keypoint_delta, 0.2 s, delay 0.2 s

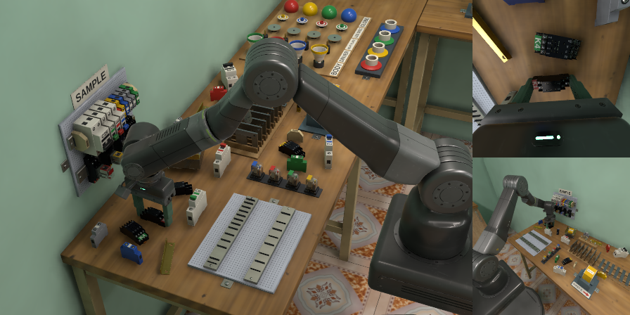R -234 1042 1071, 0 100 0, -89 0 46, 71. Base. Camera 1058, -2 63 78, 100 3 0

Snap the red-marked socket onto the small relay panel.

R503423498491499504509500494 B500500500
